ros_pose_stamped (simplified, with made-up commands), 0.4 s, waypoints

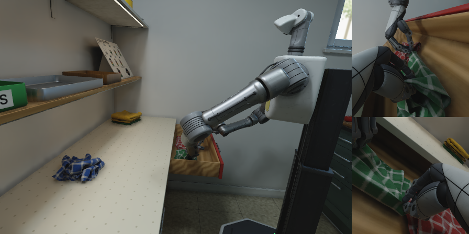R 541 -236 736, 16 6 -99, 94 31 17, 0, tips 18 44 134, 25 59 136, 6 56 135, -11 52 132. L 528 -53 743, 17 -22 -96, -15 96 -24, 0, tips 18 -48 132, 25 -62 133, 6 -59 137, -11 -60 132. Base. Camera 164 1074 1313, 38 -89 -26, -91 -41 7
right_pose: {position: {x: 0.5410, y: -0.2361, z: 0.7359}, orientation: {x: 0.583, y: 0.808, z: 0.073, w: 0.045}}
right_gripper: {position: 0.0000}
right_thumb: {thumb_x: 0.0175, thumb_y: 0.0442, thumb_z: 0.1336}
right_index: {index_x: 0.0252, index_y: 0.0586, index_z: 0.1355}
right_middle: {middle_x: 0.0060, middle_y: 0.0563, middle_z: 0.1354}
right_ring: {ring_x: -0.0111, ring_y: 0.0517, ring_z: 0.1315}
left_pose: {position: {x: 0.5278, y: -0.0531, z: 0.7431}, orientation: {x: -0.087, y: 0.986, z: -0.117, w: 0.077}}
left_gripper: {position: 0.0000}
left_thumb: {thumb_x: 0.0183, thumb_y: -0.0484, thumb_z: 0.1323}
left_index: {index_x: 0.0251, index_y: -0.0621, index_z: 0.1333}
left_middle: {middle_x: 0.0056, middle_y: -0.0586, middle_z: 0.1370}
left_ring: {ring_x: -0.0109, ring_y: -0.0597, ring_z: 0.1317}
base: {forward: 0.0000, left: 0.0000, turn_left: 0.000}

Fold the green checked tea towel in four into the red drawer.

right_pose: {position: {x: 0.5286, y: -0.2426, z: 0.7189}, orientation: {x: 0.581, y: 0.811, z: 0.051, w: 0.034}}
right_thumb: {thumb_x: 0.0185, thumb_y: 0.0532, thumb_z: 0.1306}
right_index: {index_x: 0.0234, index_y: 0.0516, index_z: 0.1329}
right_middle: {middle_x: 0.0063, middle_y: 0.0529, middle_z: 0.1338}
right_ring: {ring_x: -0.0111, ring_y: 0.0523, ring_z: 0.1315}
left_pose: {position: {x: 0.5148, y: -0.0581, z: 0.7198}, orientation: {x: -0.097, y: 0.987, z: -0.114, w: 0.056}}
left_thumb: {thumb_x: 0.0201, thumb_y: -0.0553, thumb_z: 0.1294}
left_index: {index_x: 0.0233, index_y: -0.0542, index_z: 0.1302}
left_middle: {middle_x: 0.0056, middle_y: -0.0527, middle_z: 0.1340}
left_ring: {ring_x: -0.0109, ring_y: -0.0598, ring_z: 0.1315}
